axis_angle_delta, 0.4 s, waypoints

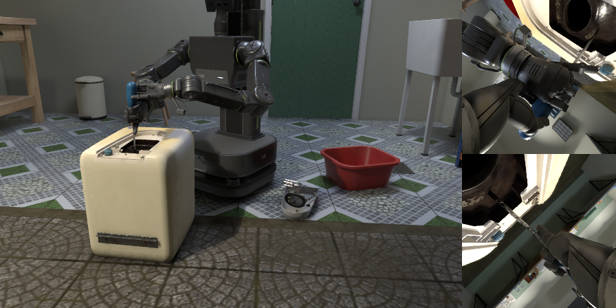R 724 91 498, 94 -32 -7, 31 94 -16, 0, tips 53 82 65, 19 39 47, 4 31 62, -9 29 61, -24 43 68. L 683 118 567, 95 -33 1, 32 92 21, 25, tips 10 -21 104, 15 -60 106, 3 -58 104, -13 -54 102, -23 -53 92. Base. Camera 1472 1119 779, -76 -57 -31, -60 80 0

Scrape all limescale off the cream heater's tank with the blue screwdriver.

right position: 0.6 -3.3 0.0; rotation: -0.45 -0.83 0.32 1.2; thumb: 0.1 -0.1 0.2; index: 0.0 0.2 -0.1; middle: 0.0 0.0 -0.5; ring: 0.0 0.0 -0.4; little: 0.0 -0.2 -0.2
left position: 1.2 -3.2 -0.2; rotation: 0.67 -0.29 0.68 0.8; gripper: 1.0; thumb: 0.1 -4.0 -2.1; index: 0.2 3.0 -1.2; middle: 0.0 1.3 -0.5; ring: 0.1 0.6 -0.2; little: 0.0 0.0 0.0
base: 0.0 0.0 0.0
